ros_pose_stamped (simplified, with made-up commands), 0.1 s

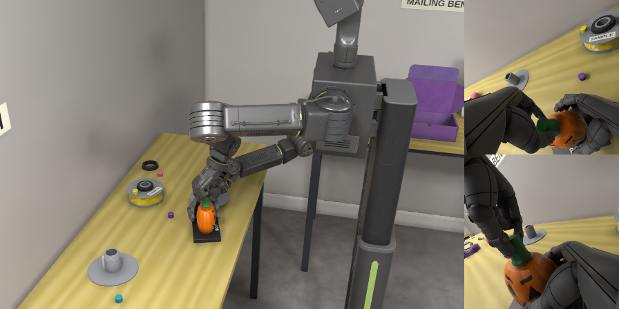R 432 85 56, -28 84 -47, 95 31 0, 70, tips 13 -2 105, 17 80 105, 3 81 105, -11 81 102, -23 81 90. L 428 94 125, -17 -6 -98, -83 -53 17, 8, tips 14 -25 104, 13 -54 105, 6 -38 53, -9 -36 47, -18 -35 42. Base. Camera 84 1429 1000, 17 -87 -46, -98 -20 2
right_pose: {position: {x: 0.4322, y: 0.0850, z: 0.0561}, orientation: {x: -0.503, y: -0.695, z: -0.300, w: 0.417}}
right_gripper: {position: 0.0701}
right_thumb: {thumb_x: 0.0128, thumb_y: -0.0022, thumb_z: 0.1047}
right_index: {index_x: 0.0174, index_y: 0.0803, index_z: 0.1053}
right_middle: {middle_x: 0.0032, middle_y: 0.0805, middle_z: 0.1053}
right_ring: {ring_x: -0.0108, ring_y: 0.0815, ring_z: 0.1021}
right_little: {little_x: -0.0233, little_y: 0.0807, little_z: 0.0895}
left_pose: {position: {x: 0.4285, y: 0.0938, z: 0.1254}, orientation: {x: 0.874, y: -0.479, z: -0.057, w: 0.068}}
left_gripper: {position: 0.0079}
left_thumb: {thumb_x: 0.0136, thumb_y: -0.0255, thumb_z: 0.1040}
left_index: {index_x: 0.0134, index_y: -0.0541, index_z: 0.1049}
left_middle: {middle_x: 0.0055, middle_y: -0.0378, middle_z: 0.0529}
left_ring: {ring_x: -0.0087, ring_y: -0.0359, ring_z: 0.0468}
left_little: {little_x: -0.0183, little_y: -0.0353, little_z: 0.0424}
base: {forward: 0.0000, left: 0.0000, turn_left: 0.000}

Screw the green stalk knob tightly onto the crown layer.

right_pose: {position: {x: 0.4296, y: 0.0921, z: 0.0548}, orientation: {x: -0.503, y: -0.696, z: -0.300, w: 0.416}}
right_gripper: {position: 0.0709}
right_thumb: {thumb_x: 0.0128, thumb_y: -0.0030, thumb_z: 0.1040}
right_index: {index_x: 0.0184, index_y: 0.0808, index_z: 0.1053}
right_middle: {middle_x: 0.0032, middle_y: 0.0815, middle_z: 0.1053}
right_ring: {ring_x: -0.0109, ring_y: 0.0820, ring_z: 0.1022}
right_little: {little_x: -0.0236, little_y: 0.0824, little_z: 0.0892}
left_pose: {position: {x: 0.4282, y: 0.0937, z: 0.1253}, orientation: {x: 0.874, y: -0.478, z: -0.058, w: 0.068}}
left_gripper: {position: 0.0000}
left_thumb: {thumb_x: 0.0155, thumb_y: -0.0386, thumb_z: 0.1000}
left_index: {index_x: 0.0153, index_y: -0.0402, index_z: 0.1002}
left_middle: {middle_x: 0.0055, middle_y: -0.0373, middle_z: 0.0536}
left_ring: {ring_x: -0.0088, ring_y: -0.0362, ring_z: 0.0468}
left_little: {little_x: -0.0178, little_y: -0.0348, little_z: 0.0428}
base: {forward: 0.0000, left: 0.0000, turn_left: -0.001}
